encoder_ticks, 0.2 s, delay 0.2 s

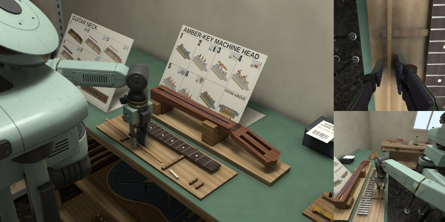R joints -85 105 78 131 74 91 -137, 560 111 893, 0 6 -100, 100 -2 0, 22. Torso joints 618. Base. Camera -161 -802 1718, 58 62 -52, 73 -68 0
1086,3243,2941,3538,2884,3084,491,22,618,0,0,2048

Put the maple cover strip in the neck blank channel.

1086,3243,2941,3538,2884,3084,491,0,618,0,0,2048
